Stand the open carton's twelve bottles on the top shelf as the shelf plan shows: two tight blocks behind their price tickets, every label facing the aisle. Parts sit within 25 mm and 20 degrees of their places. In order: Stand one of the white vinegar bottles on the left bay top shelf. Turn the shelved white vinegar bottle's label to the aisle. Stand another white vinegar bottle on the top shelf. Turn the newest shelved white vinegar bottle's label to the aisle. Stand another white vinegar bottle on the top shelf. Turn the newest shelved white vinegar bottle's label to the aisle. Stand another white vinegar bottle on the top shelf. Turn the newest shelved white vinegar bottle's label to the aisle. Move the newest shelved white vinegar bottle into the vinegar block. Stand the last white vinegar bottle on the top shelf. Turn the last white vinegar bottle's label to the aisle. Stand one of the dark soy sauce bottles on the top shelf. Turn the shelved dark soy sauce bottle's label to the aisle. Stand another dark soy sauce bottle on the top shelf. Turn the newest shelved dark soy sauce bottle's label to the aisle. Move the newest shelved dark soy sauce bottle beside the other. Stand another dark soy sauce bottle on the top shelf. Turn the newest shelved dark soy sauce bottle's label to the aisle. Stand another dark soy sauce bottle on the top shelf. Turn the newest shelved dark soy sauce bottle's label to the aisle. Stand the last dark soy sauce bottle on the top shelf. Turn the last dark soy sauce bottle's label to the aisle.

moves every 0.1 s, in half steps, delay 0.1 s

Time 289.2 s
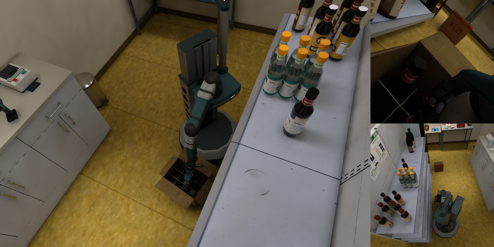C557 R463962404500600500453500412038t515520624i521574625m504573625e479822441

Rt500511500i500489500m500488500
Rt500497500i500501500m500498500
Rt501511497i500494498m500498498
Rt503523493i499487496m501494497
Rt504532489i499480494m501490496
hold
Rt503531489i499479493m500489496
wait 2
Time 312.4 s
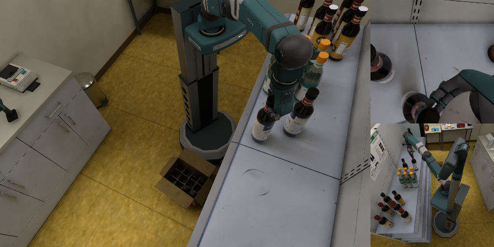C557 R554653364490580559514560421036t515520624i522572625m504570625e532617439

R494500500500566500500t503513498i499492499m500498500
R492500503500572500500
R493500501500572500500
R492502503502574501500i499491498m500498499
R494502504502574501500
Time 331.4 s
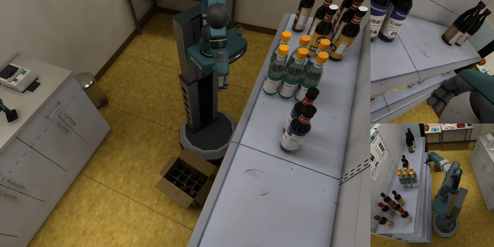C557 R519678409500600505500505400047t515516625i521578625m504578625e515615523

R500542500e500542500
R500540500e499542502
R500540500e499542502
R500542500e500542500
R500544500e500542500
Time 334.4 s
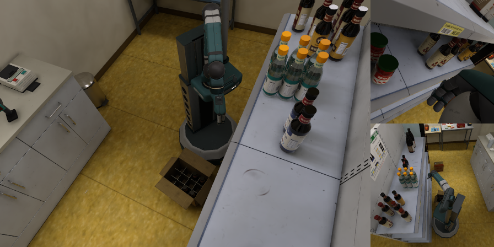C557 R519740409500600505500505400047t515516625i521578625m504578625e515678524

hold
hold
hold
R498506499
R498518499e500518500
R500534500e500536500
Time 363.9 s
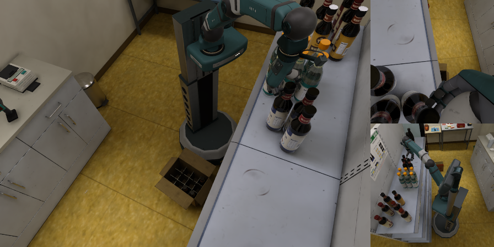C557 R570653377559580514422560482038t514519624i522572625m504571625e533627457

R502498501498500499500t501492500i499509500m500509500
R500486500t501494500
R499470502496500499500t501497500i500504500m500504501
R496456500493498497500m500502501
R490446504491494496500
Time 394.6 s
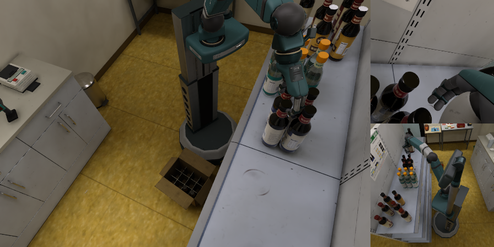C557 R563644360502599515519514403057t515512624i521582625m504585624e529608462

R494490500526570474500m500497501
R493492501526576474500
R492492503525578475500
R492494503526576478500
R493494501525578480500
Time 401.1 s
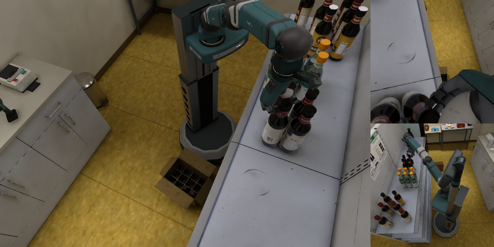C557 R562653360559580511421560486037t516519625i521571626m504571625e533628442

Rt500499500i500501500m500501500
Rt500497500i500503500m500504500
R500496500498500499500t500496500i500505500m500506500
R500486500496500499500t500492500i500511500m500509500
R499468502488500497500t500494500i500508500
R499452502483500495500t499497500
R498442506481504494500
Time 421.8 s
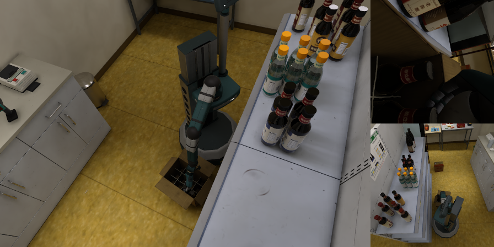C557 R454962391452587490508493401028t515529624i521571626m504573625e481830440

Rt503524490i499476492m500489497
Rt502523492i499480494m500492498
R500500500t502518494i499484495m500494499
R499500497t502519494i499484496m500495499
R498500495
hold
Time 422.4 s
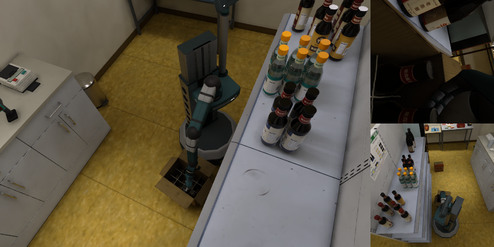C557 R454963391452587490508493401026t515528624i521568625m504570624e481830440

R498500495t502523492i499482494m500494498
Rt503526491i499481493
R497496497t503529489i499479492m500493498
R497484497
R497466497
R497436497i500480493
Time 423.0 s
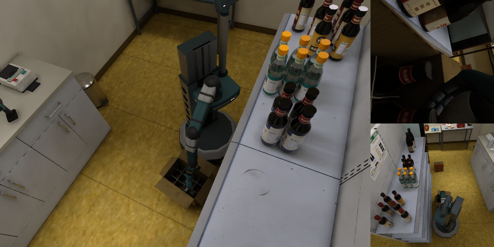C557 R454960391452587491508494400025t516527624i520567625m504569625e480828439

R497410497
R501388498
R500380500
R498380499
R498382499
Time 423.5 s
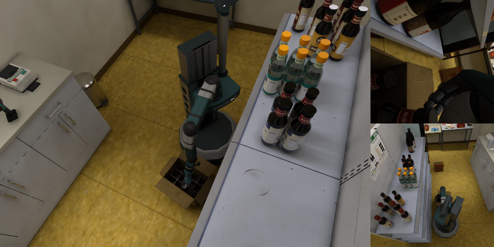C557 R454934390452587490508493401025t516528624i522567625m504569625e478800433

R498382499
R498382499
R498384499
R498384499
R498384499
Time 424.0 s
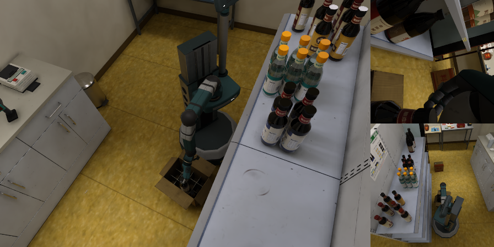C557 R454905390452587490508493401025t516528624i522567625m504569625e479772435

R498380499
R498376499
R498372499
R498368499
R498370499
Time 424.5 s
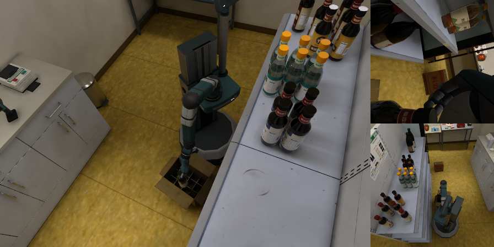C557 R454874390452587490508493401025t516528624i522567625m504569625e485744447

R500392500
R500420500
R500456500
hold
hold
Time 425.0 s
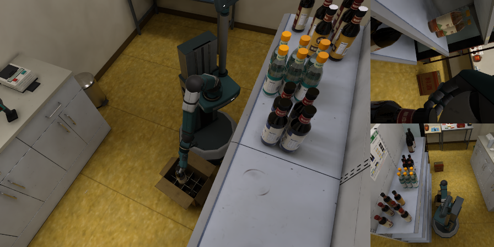C557 R454858390452587491508494401025t516528624i522567625m504569625e489731457

hold
R499494502499500502500
R500492500
R500490500
R500482500e501484503
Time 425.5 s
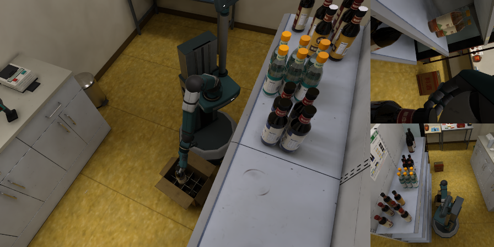C557 R453857390452587490508493401025t516528624i522567625m504569625e489731457

R501476503e500476500
R502468501e500470500
R502464501e501466503
R500456500t501529489m501492497e501460503
R499450502e502454505
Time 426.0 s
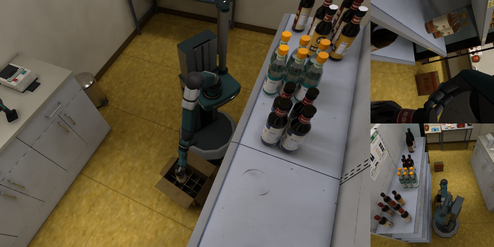C557 R453850390452587490508493401025t516528624i522567625m504569625e489724457

R502446501e503450508
R502442501e505448509
R502446501e504450506
R499452502e501454503
R501452503e501454503
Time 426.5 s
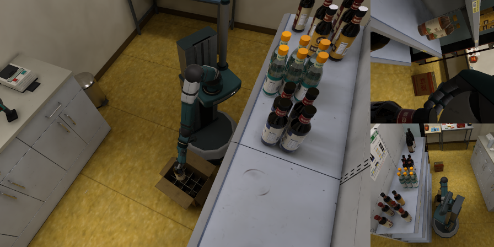C557 R453838390452587490508493401025t516528624i522567625m505569625e490714458

R502450501e501452503
R502448501e502450505
R500452500e501454503
R500452500e501454503
R501454503e501454503
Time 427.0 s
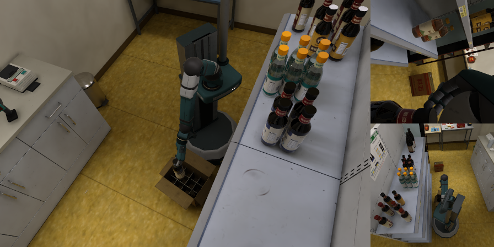C557 R453825390452587490508493401025t516528624i522567625m505569625e490700458

R501450503e502454505
R501452503e502454505
R500452500e501456503
R500454500e500456500
R500450500e501452503
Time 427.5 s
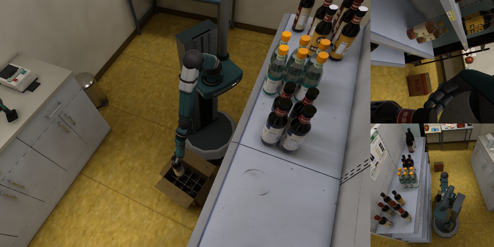C557 R453814390452587490508493401025t515528624i522567625m505569625e490689458

R501452503e501454503
R501452503e501454503
R502450501e503452503
R502450501e501454503
R502450501e503452503
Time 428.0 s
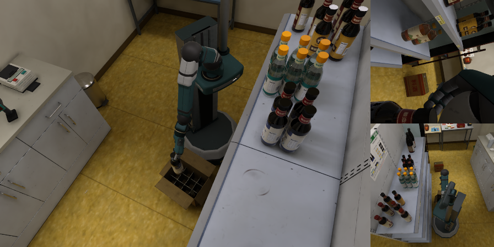C557 R453802390452587490508493401025t515528624i522567625m505569625e490677458

R501452503e501454503
R500452500e501454503
R499452502e501454503
R501452503e501454503
R502452501e501454503
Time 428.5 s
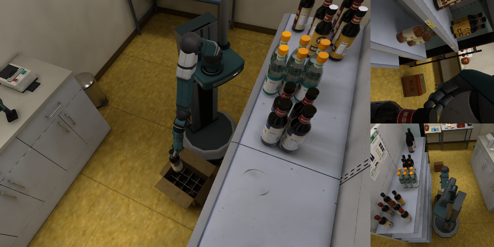C557 R453791390452587490508493401025t515528624i522567625m505569625e490666458

R502450501e503454503
R502450501e502454505
R501454503t503529489e501456503
R501454503e501456503
R499452502e501454503
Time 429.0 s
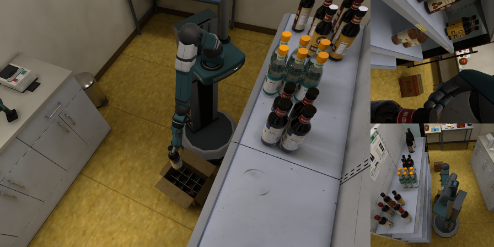C557 R453781390452587490508493401025t516528624i522567625m505569625e490657458

R500450500e501454503
R502452501e501454503
R502452501e503454503
R501452503e503454503
R501452503e501454503
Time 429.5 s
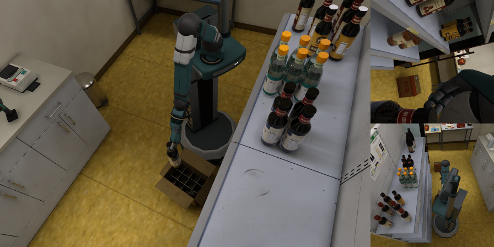C557 R453770390452587490508493401025t516528624i522567625m505569625e490645458

R501452503e501454503
R500456500e500456500
R500462500e499460497
R502468501e499466497
R502474501e500474500
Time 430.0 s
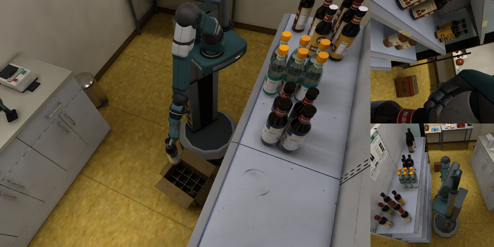C557 R453759390452587490508493401025t516528624i522567625m505569625e489633457

R501482503e500486500
R501488503
hold
hold
hold
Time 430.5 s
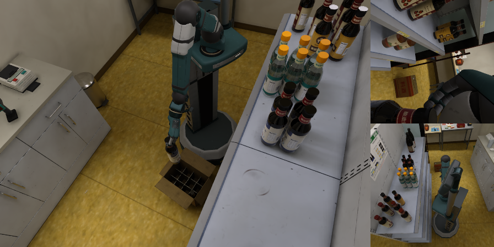C557 R453758390452587490508493401025t516528624i522567625m505569625e489632457

R502492501
R502488501
R502484501e501488503
hold
hold
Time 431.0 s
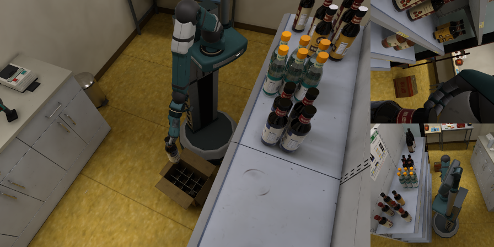C557 R453756390452587490508493401025t516528624i522567625m505569625e489630457

hold
hold
hold
hold
R504484501500500500500
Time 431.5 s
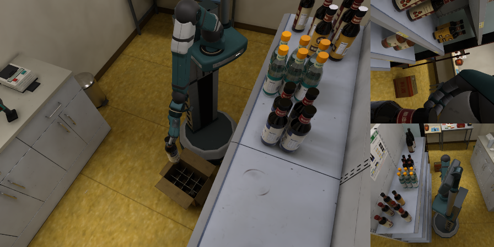C557 R453757390452587490508493401025t516528624i522567625m505569625e489630457

R509474499500498500500
R514458497
R520444497500496500500
R526428495500494500500
R530414495500492500500
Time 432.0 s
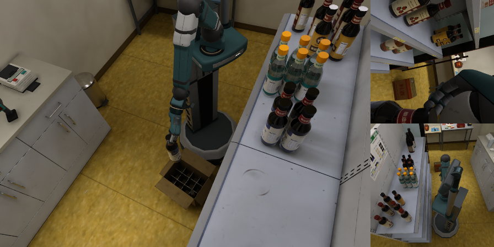C557 R457746389452587489511494401025t516528624i522567625m505569625e494624463

R537398493500492500500
R542384491500490500500
R547374491500490500500
R550366492500488500500
R550362492500488500500
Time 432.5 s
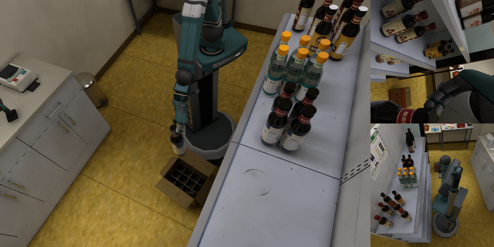C557 R467720387453587486519494402025t516528624i522567625m505569625e503613479

R550362492500488500500
R550362492500488500500
R550362494500488500500
R551362497500488500500
R551364497500488500500
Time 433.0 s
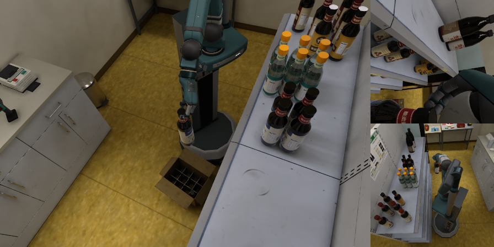C557 R481682384454587480530494405025t516528624i522567625m505569625e513607502

R553370497500488500500
R555380496500488500500
R557394497500488500500
R561410498500486500500
R565428500500486500500
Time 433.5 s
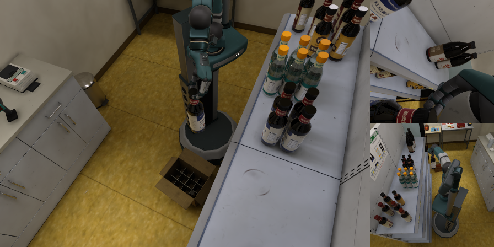C557 R495654384456587476541495409025t516528624i522567625m505569625e515607509

R566442501500486500500
R568460501500484500500
R572474503500484500500
R576486504500484500500
R577494502498484499500
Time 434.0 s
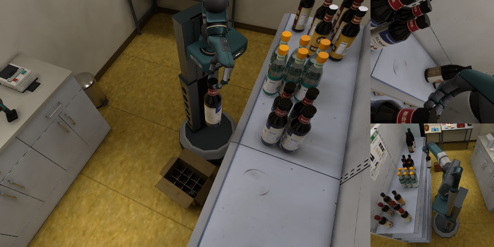C557 R513646383460587470553495416025t516528624i522567625m505569625e515607510

R577498502498484499500
R578498503500484500500
R580498504500482500500
R578498505500484500500
R573498505500484500500
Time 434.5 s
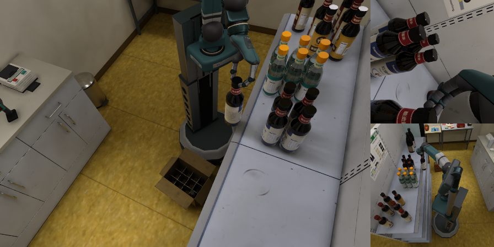C557 R532646383465587464566495425025t517528624i522567625m505569625e515607509

R569496504500486500500
R562496505501488498500
R555496507501490498500
R545496505498490499500
R535496503498492499500
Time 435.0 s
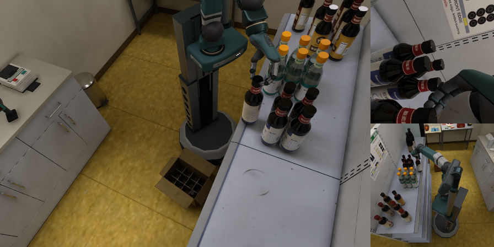C557 R547647383470587461573495432025t517527624i522567625m505569625e516607506

R525496503500494500500
R517494505
hold
R503494503
hold
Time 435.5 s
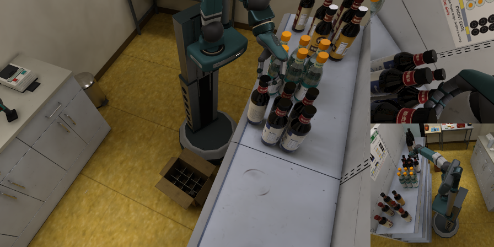C557 R551647384471587460575495434025t517528624i522567625m505569625e516607506

hold
R501496503
R503496503
R507498505500498500500
R509500506
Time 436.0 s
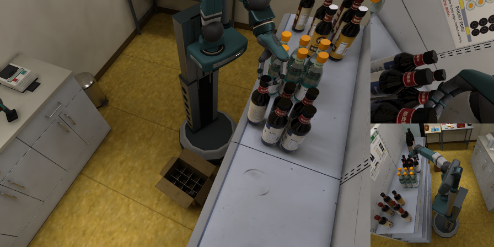C557 R552647384471587460576495435025t517528624i522567625m505569625e516607505

R510504506497496501500
R512504507497496501500
R510504506t501529489i498480493
R507506505500498500500
R505506504
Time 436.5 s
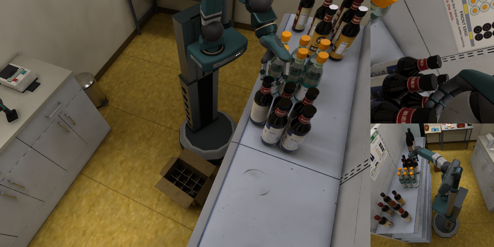C557 R555650384472586458577495437025t516528624i522567625m505569625e516607506

R503506503
R500502504
R499500504
hold
hold
R498504499t500515495i499490497m500496498
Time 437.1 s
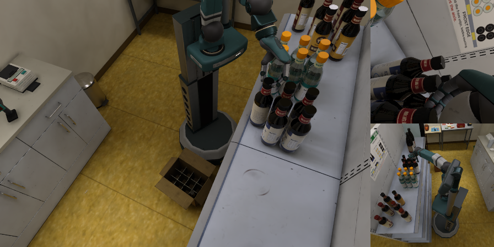C557 R555652385472586458578495437025t516528624i521567625m505569625e516607506

Rt501500500i500499500m500499500
Rt500498500i500502500m500502500
R500500500t500496500i500504500m500504500
R500492500t500489500i500510500m500511500
R498482499503502499500t500486500i500514500m500514500
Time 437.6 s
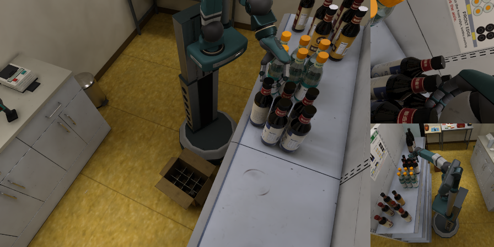C557 R555652385472586458578495437031t516525624i521570625m505572625e516607506

R498466499506506496500t499490500m500508500
R499454497510512491500i500504500m500501500
R497462492523528479500
R496476490536546469500i500498500
R494486487542558465500
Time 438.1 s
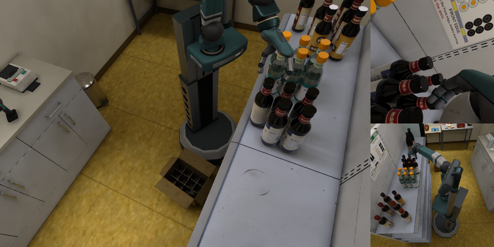C557 R555643385477594474566496425055t515512624i521582625m505582625e518608499

R493490486542562465500
R492492488540566469500m499500500
R491492490540568471500
R492494493538570474500
R494494493537572476500
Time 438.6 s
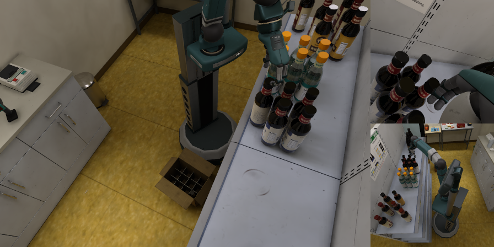C557 R554641384504599516515516402054t515512624i521581625m504581625e522611483

R493494495538572481500
R493494497536574484500
R493496497534576485500
R494498500530578488500
R495500502527578491500
